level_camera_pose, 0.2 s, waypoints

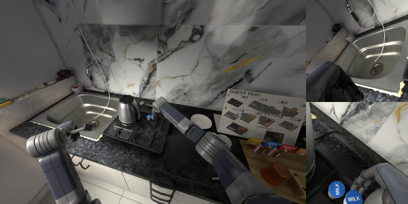R 6 569 578, -15 99 2, 10 0 99, 28, tips 15 24 124, 24 67 125, 6 66 125, -10 43 56, -22 41 51. L -382 467 333, -12 97 22, 48 25 -84, 0, tips 21 -44 80, 17 -48 125, 6 -44 74, -10 -40 66, -22 -39 60. Base. Camera 1473, 0 61 80, 100 0 0
R502642394485599502510500599028t500500500i500500500m500500500r500500500l500500500 L404617333488597522548525416000t500500500i500500500m500500500r500500500l500500500 B500500500

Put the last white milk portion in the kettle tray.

R502642394485599502510500599013t502511498i499494498m500496499 Lt501500500
